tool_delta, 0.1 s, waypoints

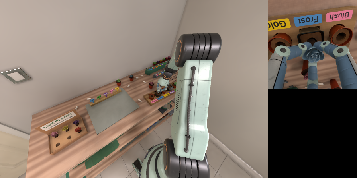R 229 592 547, -14 99 -1, -98 -14 11, 6, tips 0 -10 146, 9 5 146, -10 7 146. Base. Head -33 46. Camera 1535, 0 72 69, 100 0 0

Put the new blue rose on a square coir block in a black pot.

R500499504500500500494t500501499i496499498m505498498 B500500500 E504500
